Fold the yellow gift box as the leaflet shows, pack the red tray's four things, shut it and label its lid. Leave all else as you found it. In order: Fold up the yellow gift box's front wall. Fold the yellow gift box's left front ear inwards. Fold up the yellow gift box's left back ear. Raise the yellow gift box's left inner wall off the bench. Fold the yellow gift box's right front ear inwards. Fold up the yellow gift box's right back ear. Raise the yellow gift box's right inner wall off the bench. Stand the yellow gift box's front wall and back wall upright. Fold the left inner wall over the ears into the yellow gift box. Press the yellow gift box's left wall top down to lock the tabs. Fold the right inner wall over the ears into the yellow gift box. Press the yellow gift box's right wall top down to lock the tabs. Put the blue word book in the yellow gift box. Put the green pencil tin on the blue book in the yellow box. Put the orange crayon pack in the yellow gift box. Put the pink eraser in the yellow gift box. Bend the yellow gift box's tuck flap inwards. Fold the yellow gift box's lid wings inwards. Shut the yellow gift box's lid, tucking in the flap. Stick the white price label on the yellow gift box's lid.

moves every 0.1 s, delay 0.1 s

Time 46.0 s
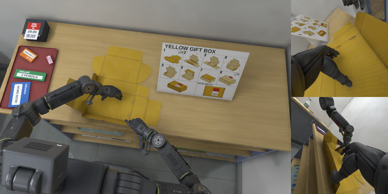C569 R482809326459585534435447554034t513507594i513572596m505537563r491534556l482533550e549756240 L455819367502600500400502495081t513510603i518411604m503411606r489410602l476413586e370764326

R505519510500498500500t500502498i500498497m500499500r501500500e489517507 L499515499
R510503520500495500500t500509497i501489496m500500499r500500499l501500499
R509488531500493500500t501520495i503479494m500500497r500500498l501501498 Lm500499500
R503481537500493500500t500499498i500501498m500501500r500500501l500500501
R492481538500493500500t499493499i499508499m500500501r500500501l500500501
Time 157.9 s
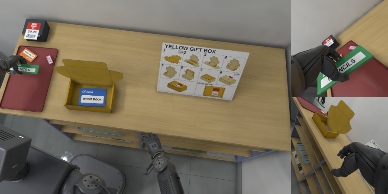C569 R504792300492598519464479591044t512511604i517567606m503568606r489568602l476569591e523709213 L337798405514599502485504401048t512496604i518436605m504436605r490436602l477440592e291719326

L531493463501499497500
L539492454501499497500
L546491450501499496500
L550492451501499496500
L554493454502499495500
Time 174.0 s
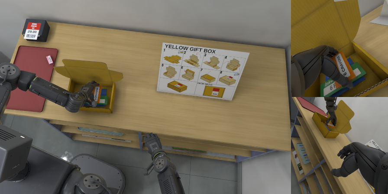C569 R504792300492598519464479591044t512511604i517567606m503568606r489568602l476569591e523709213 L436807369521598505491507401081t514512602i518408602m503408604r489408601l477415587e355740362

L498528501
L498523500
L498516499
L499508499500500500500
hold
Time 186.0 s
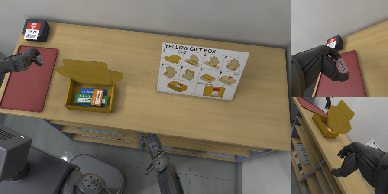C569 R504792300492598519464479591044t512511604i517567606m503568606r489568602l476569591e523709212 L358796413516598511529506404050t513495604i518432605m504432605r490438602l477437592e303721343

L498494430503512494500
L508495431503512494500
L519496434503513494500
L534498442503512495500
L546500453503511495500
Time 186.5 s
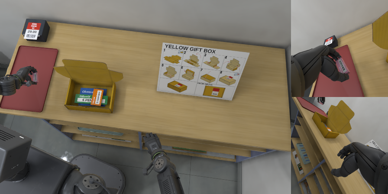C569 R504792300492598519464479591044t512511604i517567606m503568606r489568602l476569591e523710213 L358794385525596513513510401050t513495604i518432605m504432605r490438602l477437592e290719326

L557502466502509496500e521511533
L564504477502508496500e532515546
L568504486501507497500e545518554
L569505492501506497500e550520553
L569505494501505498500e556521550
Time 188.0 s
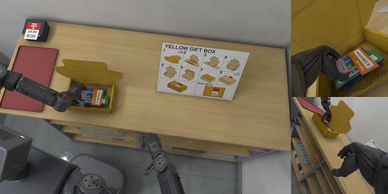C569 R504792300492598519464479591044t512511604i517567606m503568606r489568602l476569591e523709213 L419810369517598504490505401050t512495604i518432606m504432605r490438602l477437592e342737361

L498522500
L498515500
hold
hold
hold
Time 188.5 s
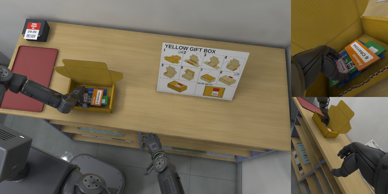C569 R504792300492598519464479591044t512511604i517567606m503568606r489568602l476569591e523709213 L419818369514599502490504401050t512495604i518432606m504432605r490438602l477437592e344742360

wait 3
L498500500
hold
hold
Lt501493500i499504500m500502500
Lt499500500i499500500m500501500
Lt500501500i500499500m500499500r500499500l500499500
Lt500501500i501498500m500498500r500498500l500498500
Lt500501500i501498500m500497500r500497500l500497500
Lt500502500i500497500m500497500r500496500l500496500
Lt500508500i500491500m500490500r500487500l500488499
Lt500506500r500485500l500486498
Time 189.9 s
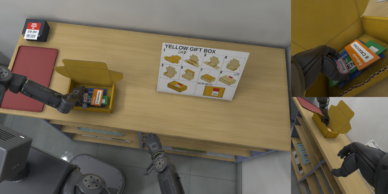C569 R504792300492598519464479591044t512511604i517567606m503568606r489568602l476569591e523709213 L419818369514599502490504401056t512498604i518429606m504429605r490435602l477434592e344742360

Lt500502500
Lt500498500
L499495499i499499500
L499485499
L499473499502500496500e491487503
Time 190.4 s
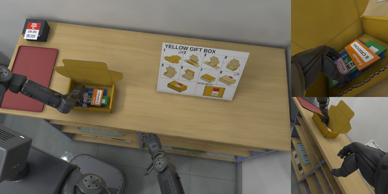C569 R504792300492598519464479591044t512511604i517567606m503568606r489568602l476569591e523709213 L419818369514599502490504401069t512502604i518420606m504420605r490420602l477420590e344741360

L498463499504500490500e482484501
L493457498505500486500e471483498
L485451497505501485500e459481493
L471454494502503491500e451474490
L457461491497506501500
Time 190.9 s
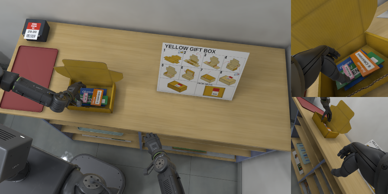C569 R504792300492598519464479591044t512511604i517567606m503568606r489568602l476569591e523709213 L417802369528596507491510401069t512501604i517420606m504420605r490420602l477420590e332733359

L445471488492508510500
L439477487489509516500
L438480486488509518500
L439482486487509519500
L445484487488508518500
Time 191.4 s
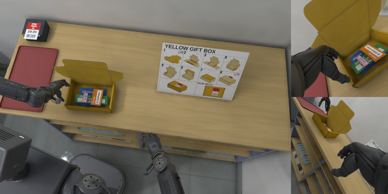C569 R504792300492598519464479591044t512511604i517567606m503568606r489568602l476569591e523709213 L394791364513599495480497402069t512501604i517420606m504420605r490420602l477420590e310721349

L454487489490507515500
L467490492493505511500
hold
L492498497
hold
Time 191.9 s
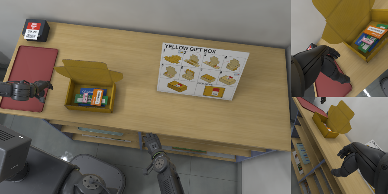C569 R504792300492598519464479591044t512511604i517567606m503568606r489568602l476569591e523709213 L379786361496599484474483405069t512501604i517420606m504420605r490420602l477420590e301717341

L499500499
hold
Rt501500500i500501500
Rt513507501i501508499m500504500r500501500
Rt536525494i502528494m500515501r499510501l499503500
Rt545543481i504539486m500537498r498529497l497511497
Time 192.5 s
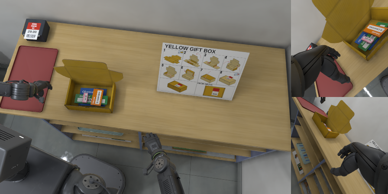C569 R504792300492598519464479591045t520514605i518572605m503570606r489568602l476570591e523709213 L379786360495598483474483405069t512501604i517420606m504420605r490420602l477420590e301717341

Rt531556467i504541478m500548487r497544487l493524489
Rt504554462i503527482m500540483r497538483l491528482
Rt488537473r498521487l494520485
Rt490517487i501505495m500509492r499508493l497509492
Rt494507495m500506494r499506494l499504496
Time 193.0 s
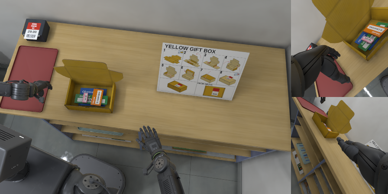C569 R504792300492598519464479591026t553583564i522619583m503624591r486616587l468600575e523709213 L379786361495598483474483405069t512501604i517420606m504420605r490420602l477420590e301717341

Rt495503499l499503497
Rt496502501 Lt514494501i501494498m500497500r500499500
Rr500501499 Lt538471496i502479492m500488499r499492499l499498499
Lt548448482i504469484m500471495r498483497l497494497
Lt532433466i504471482m500462488r497468487l493484490
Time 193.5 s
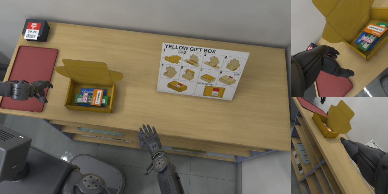C569 R504792300492598519464479591025t547587563i523621581m503629586r485621582l467603571e523709213 L379786361495598483474483405065t538487605i519407601m504412605r489415602l476419589e301717341

Lt500437462m500468485r497470485l491478483
Li501492493m500480486r497478485l493485487
Lt486479485i501494494m500491491r498489490
Lt495493494l499498498
Lt495497498m500498497l499498497
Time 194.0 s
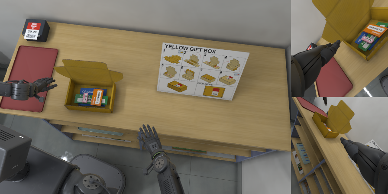C569 R504792300492598519464479591025t547587563i523621581m503629586r485622582l466603571e523709213 L379786361495598483474483405025t551415563i522382584m504373588r485380583l467399574e301717341

Lt496499501
Le497510496
Lt499500500e495515494
Le495518493
Le495516493
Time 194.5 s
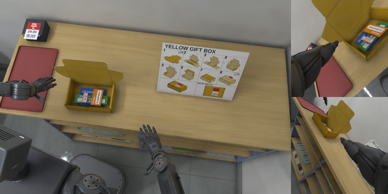C569 R504792300492598519464479591025t547587563i523621581m503629586r485622582l466603571e523709213 L379786361495598483474483405025t546413563i523380582m504371585r485378582l467397572e301720340

Le496517493
Lt500499500e497517493
Le497517493
Le498517493
R496498502501499501500 L499499500500499498500e497514492
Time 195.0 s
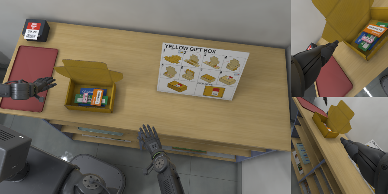C569 R504792300492598519464479591025t547587563i523621581m503629586r485622582l466603571e523709213 L379786361495598483474482405024t546412562i523380582m504371585r485378582l467397572e299728337

R488492511502498503500 L499497502499496495500t501500500
R477486521503496506500 L500496505498493490500
R467480531504494509500 L501494507497489486500
R460477538505492511500 L501493509496487483500
R457475542506491512500 L501492508496486482500t499500500
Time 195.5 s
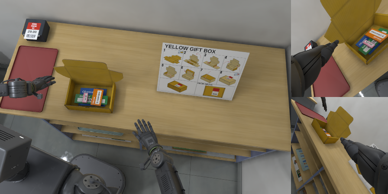C569 R497788307484596522461474588025t547587563i523621581m503629586r485622582l466603571e525712216 L379785362507598481480483404025t548413562i523380582m504371585r485378582l467397572e297728334

R456474543507491512500 L501492509496486481500
R456473543507491512500 L501492508496486481500t500500501
R456473543507492512500 L502493508496486481500t499499500
R456474543507491513500 L502493508496486481500
R456474543507491513500 L502493509496485481500t501500500
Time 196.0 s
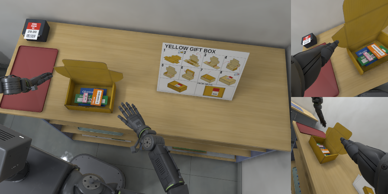C569 R479778325466590527456460580025t547587563i523621581m503629586r485622582l466603571e528723228 L381782366536591479494480402025t547413562i523380582m504371585r485378582l467397572e293723330

R456474543507491513500 L502493509496485481500
R456474543506492511500e498525552 L502493508496485481500
R456476544506493509500e495520556 L502494508496486481500t499500500
R456478546505493506500e493513561 L502495508496486481500
R456481547504494501500e490505565 L502496510496486481500
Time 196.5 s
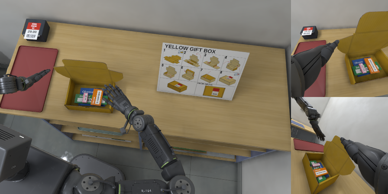C569 R459767345448580529454445570025t547587563i523621581m503629586r485622582l466603571e528735253 L383779370565575485509473404025t548413562i523380582m504371585r485378582l467397572e290718326

R457484550504496496500e487494570 L502498511496485481500
R458487552503497491500e484481573 L503499512496486481500t498499500
R460489553502499488500e479474573 L503499512496486481500
R461491552502499485500e473474570 L504499512496486481500t501500500
R465492548502500485500e470476562 L504499512496485481500t501500500
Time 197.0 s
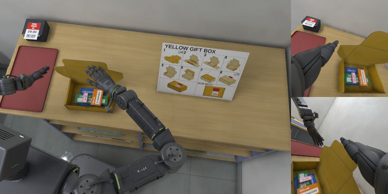C569 R444762365453584528446448566025t547587563i523621581m503629586r485622582l466603571e523732276 L385778376583556495519464409024t546412562i523380582m504371585r485378582l467397572e290718325

R471493540502500487500 L504500511496486482500
R480495529502500490500 L505500510496487483500t499500500
R489497516 L506499508497489486500t501500500e503514502
L504499506498491489500t499500500e501517498
hold
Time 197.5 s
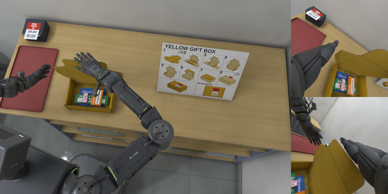C569 R434760379466589529438455565025t547587563i523621581m503629586r485622582l466603571e513725295 L387777381593536508525454415025t547413562i523380582m504371585r485378582l467397572e291721327

Lt499500500
L499499499500499499500
hold
hold
hold
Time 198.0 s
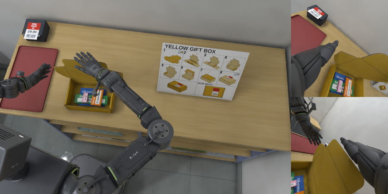C569 R434760379466589530438455565025t547587563i523621581m503629586r485622582l466603571e513725296 L387777382594532511526452416025t546413562i523380582m504371585r485378582l467397572e291724326

hold
L501499498
R501499498 L502499497
hold
hold
R501499498
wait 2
R501501498
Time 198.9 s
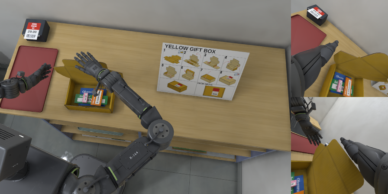C569 R435760379466589530438455565025t547587563i523621581m503629586r485622582l466603571e513725296 L388777381594532511526452416025t546413562i523380582m504371585r485378582l467397572e291725326

R501506499 L500499498
R502513500
R501517499502500500500
R501518495505500499500
R500517489510500499500
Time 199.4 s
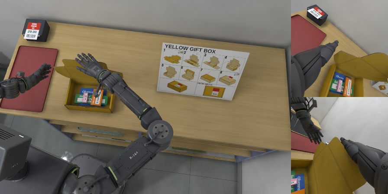C569 R435765379466589531438454564025t547587563i523621581m503629586r485622582l466603571e513728295 L388777381594532511526452416025t546413562i523380582m504371585r485378582l467397572e291724326

R499515484513500499500
R498515480515500499500
R499517480516500499500m501501499
R499523481517500499500m501501499
R499529484518500498500
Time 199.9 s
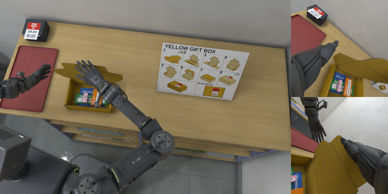C569 R434770374468582547438444555027t547587563i523621581m503632582r485622581l466604571e514739289 L388777381594532511526452416025t546413562i523380582m504371585r485378582l467397572e291724326

R499537487517500498500m501497503l500499501
R500544492514500498500m501496505
R501549498510501498500m501495507r501497504l501496505
R501548504507501498500m502494507l501494507
R501538506507501499500m501494507r501496505l500496505
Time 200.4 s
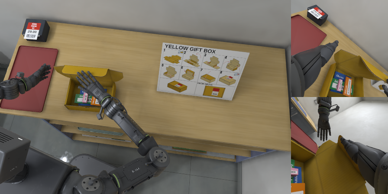C569 R434783370469569565436434540027t547587563i523621581m503633581r485624579l467604570e511758277 L387777381594532511526452416025t546413562i523380582m504371585r485378582l467397572e291725326

R501530504506500499500m501493507r500496505
R501520501504500499500r500496505l500497503
R500509499m500494506l500499502
R500491495498501499500m500495506
R500473491495501500500m500495505
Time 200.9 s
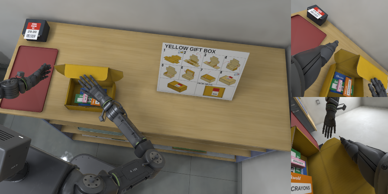C569 R434792371469565570436432535025t547587563i523621581m504628586r485621584l466602573e506764275 L388777381594532511526452416025t546413562i523380582m504371585r485378582l467397572e291724326

R501454487493501501500m500495505r500498502l500501498
R502444485491501503500r500501499l500500499
R507450487488503507500m499497504r500502497
R512464491486505511500m499501500r500503497l500502497
R517478496485508514500m499504496
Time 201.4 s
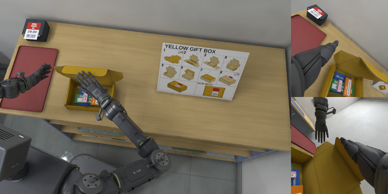C569 R435775367468571563440434544023t547587563i523621581m504623591r485620584l467600575e512759273 L388777381594532511526452416025t546413562i523380582m504371585r485378582l467397572e291724326

R520487499484509515500m500505495
R521490500484509516500r500501499
R521491500484509516500m500502498r500501498
R521491500485509516500
R521492500485510516500
